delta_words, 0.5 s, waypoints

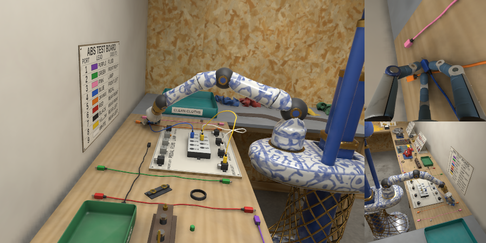R -152 498 1464, -32 66 68, 28 75 -60, 20, tips 0 -18 146, 17 7 146, -16 6 146. Base. Camera 516, 2 31 95, 100 -8 0

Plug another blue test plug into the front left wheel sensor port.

R down 5 away 3 tipaway 0 close 8t500506500i501502501m507499501 B500500500
